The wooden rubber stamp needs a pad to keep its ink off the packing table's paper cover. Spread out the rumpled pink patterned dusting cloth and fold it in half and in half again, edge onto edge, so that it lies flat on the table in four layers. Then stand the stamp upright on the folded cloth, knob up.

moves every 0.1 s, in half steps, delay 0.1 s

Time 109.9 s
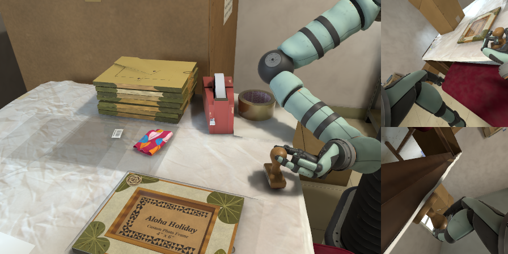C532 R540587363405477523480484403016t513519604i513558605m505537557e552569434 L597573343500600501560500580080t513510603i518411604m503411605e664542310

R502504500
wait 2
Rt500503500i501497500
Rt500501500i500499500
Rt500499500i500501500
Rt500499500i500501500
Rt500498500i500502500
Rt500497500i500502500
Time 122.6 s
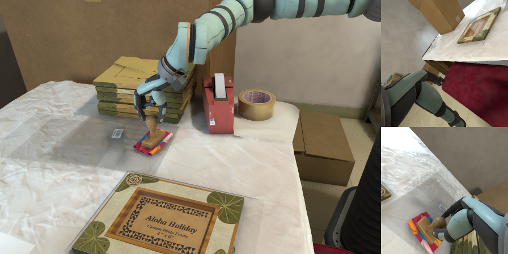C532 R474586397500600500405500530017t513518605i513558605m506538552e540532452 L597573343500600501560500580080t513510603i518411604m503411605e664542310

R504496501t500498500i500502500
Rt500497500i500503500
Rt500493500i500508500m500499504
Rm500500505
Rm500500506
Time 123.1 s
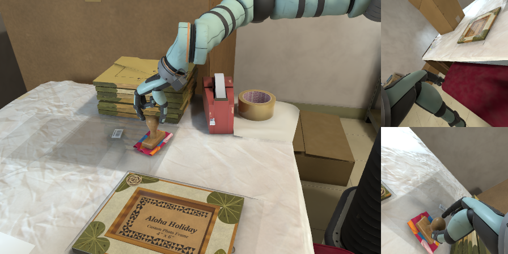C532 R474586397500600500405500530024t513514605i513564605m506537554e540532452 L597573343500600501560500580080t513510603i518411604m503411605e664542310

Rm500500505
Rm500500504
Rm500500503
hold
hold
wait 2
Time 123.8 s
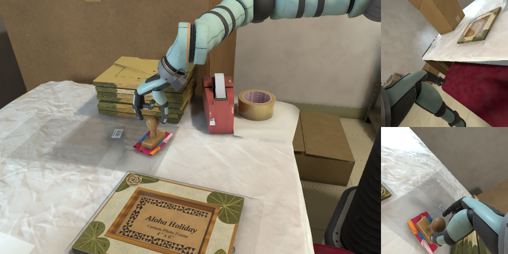C532 R474586397500600500405500530029t513511604i513567605m506537562e540532452 L597573343500600501560500580080t513510603i518411604m503411605e664542310

R504478501t500495500i500506500m500500501
R504456501t500489500i500511500
R508434500t500485500i500515500
R517422498t500489500
R537422490
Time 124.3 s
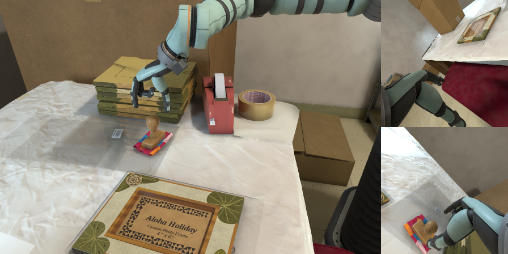C532 R475573397500600500405500530050t513497605i512582606m505537563e540527453 L597573343500600501560500580080t513510603i518411604m503411605e664542310

R557430485
R564438482
R561446483
R548458487
R533470489
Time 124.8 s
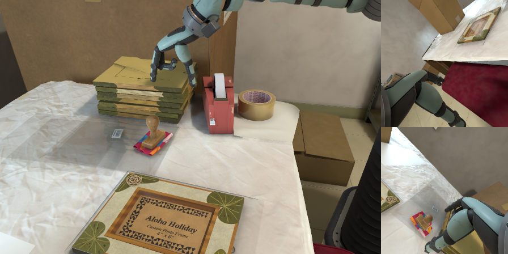C532 R489559393499600499405499530052t513495605i513584605m505537563e541521456 L597573343500600501560500580080t513510603i518411604m503411605e664542310

R518484494
R508492500
hold
hold
hold
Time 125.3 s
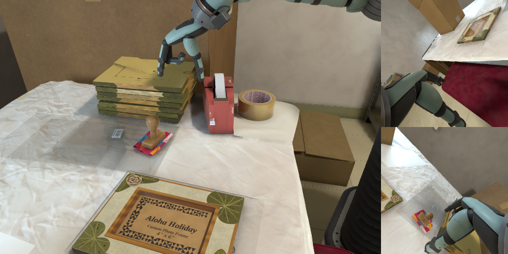C532 R492557392500600500405500530052t513495605i513584605m505537563e541519456 L597573343500600501560500580080t513510603i518411604m503411605e664542310

hold
hold
hold
hold
hold
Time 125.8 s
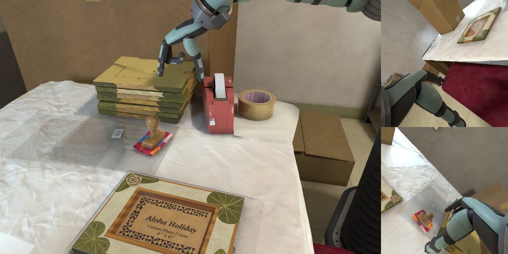C532 R492557392500600500405500530052t513495605i513584605m505537563e541519456 L597573343500600501560500580080t513510603i518411604m503411605e664542310

hold
hold
hold
hold
hold
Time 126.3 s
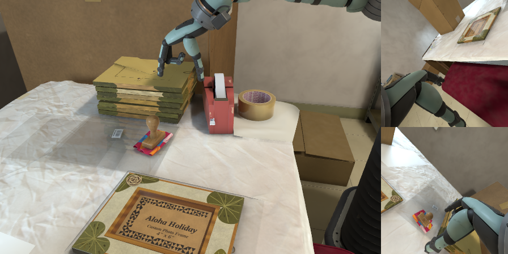C532 R492557392500600500405500530052t513495605i513584605m505537563e541519456 L597573343500600501560500580080t513510603i518411604m503411605e664542310

done
